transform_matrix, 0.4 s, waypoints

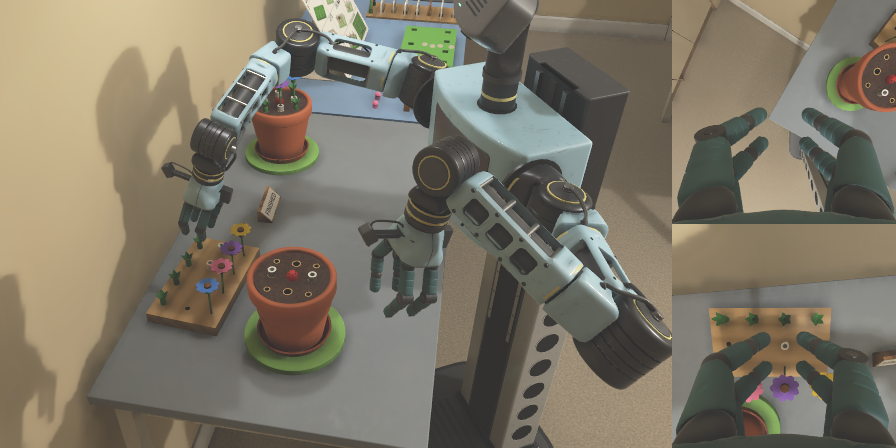R 571 -216 144, 21 -15 -96, -57 -82 0, 26, tips 18 -21 131, 19 21 131, -19 21 131, -19 -21 131. L 361 272 330, 26 -1 -96, 0 -100 0, 35, tips 19 26 131, 19 -26 131, -19 -26 131, -19 26 131. Base. Camera 686 914 1038, -27 -73 -63, -94 34 0
right matrix: 0.792 -0.571 0.214 0.571 -0.551 -0.821 -0.152 -0.216 0.263 0.003 -0.965 0.144; gripper: 0.026; thumb: 0.018 -0.021 0.131; index: 0.019 0.021 0.131; middle: -0.019 0.021 0.131; ring: -0.019 -0.021 0.131
left matrix: 0.965 -0.005 0.263 0.361 -0.004 -1.000 -0.005 0.272 0.263 0.004 -0.965 0.330; gripper: 0.035; thumb: 0.019 0.026 0.131; index: 0.019 -0.026 0.131; middle: -0.019 -0.026 0.131; ring: -0.019 0.026 0.131
base: 0.000 0.000 0.000

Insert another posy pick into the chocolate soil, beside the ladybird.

right matrix: 0.784 -0.579 0.223 0.573 -0.558 -0.816 -0.155 -0.219 0.272 -0.003 -0.962 0.053; thumb: 0.018 -0.022 0.131
left matrix: 0.965 -0.005 0.262 0.361 -0.003 -1.000 -0.007 0.272 0.262 0.005 -0.965 0.330; gripper: 0.036
